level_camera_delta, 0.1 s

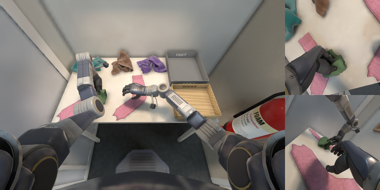R -89 643 391, -56 82 11, -80 -57 17, 50, tips 15 14 125, 21 79 126, 4 79 125, -13 80 122, -27 82 110. L -285 650 428, 9 73 -68, 10 -69 -72, 6, tips 14 -30 126, 21 -49 125, 4 -53 124, -12 -49 122, -27 -49 109. Base. Head 0 58. Camera 1508, 0 85 53, 100 0 0

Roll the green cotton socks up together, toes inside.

R500500500500500500499t500500500m500500500l500500500 L500507505501500500495t503478493i499508497m500503499r500500499l500499500 B500500500
